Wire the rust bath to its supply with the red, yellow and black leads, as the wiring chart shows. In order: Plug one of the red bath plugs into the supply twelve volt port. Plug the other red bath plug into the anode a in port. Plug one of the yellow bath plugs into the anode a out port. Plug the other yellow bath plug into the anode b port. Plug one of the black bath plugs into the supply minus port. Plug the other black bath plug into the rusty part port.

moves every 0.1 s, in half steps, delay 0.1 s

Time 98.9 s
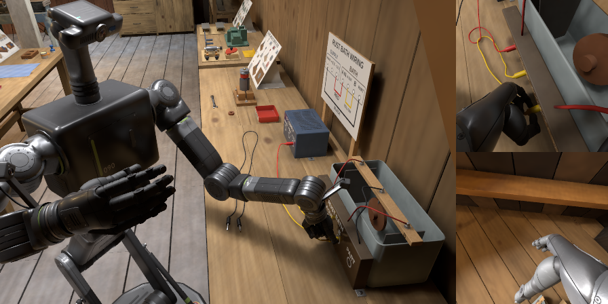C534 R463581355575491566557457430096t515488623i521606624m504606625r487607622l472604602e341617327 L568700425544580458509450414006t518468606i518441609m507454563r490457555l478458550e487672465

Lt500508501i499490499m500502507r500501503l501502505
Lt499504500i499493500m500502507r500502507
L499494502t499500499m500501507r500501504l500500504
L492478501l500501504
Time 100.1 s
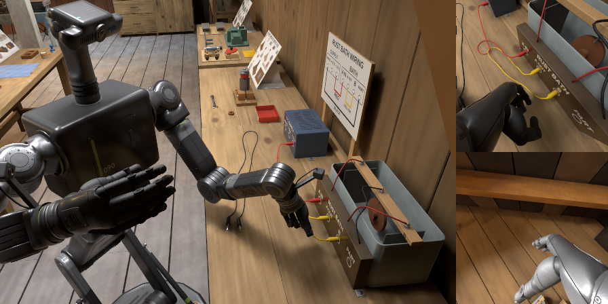C534 R463581355575491566557457430096t515488623i521606624m504606625r487607622l472604602e341617327 L549688423538579451484454413015t517474606i517432608m507457574r490459566l478461559e480679470

L456496489506538492500
L464498489506538492500
L465498488506538492500
L465498488504538491500
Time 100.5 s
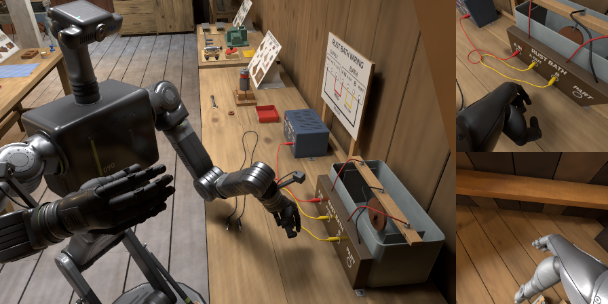C534 R463581355575491566557457430096t515488623i521606624m504606625r487607622l472604602e341617327 L539687420529579446459460418015t517474606i517432608m507457574r490459566l478461559e476683476

L463498486504538491500e496508537
L465498488507536490500e507502542
L466498486507536490500e510500539
L466500486506538492500e505502535
